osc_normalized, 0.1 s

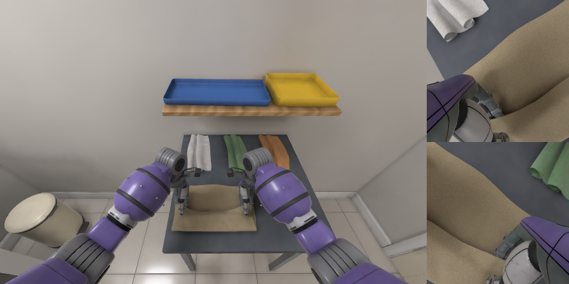R 386 -117 31, -68 0 -73, 73 0 -68, 16, tips 15 31 124, 21 62 125, 4 62 125, -13 63 121. L 387 112 31, -68 0 -73, -73 0 68, 14, tips 15 -33 124, 21 -62 125, 4 -62 125, -13 -62 122. Base. Head 0 45. Camera 131 0 631, 71 0 -70, 0 -100 0

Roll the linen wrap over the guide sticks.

[0.042, 0.000, 0.008, 0.000, -0.049, 0.000, 0.51, 0.000, -0.006, 0.000, -0.001, 0.007, 0.000, 0.000, 0.000, 0.000, 0.000, 0.000, 0.000, 0.036, 0.006, 0.002, -0.001, -0.046, 0.000, 0.52, 0.000, 0.000, 0.000, 0.000, 0.000, 0.000, 0.000, 0.000, 0.000, 0.000, 0.000, 0.000, 0.000, 0.000, 0.000, 0.000, 0.000]
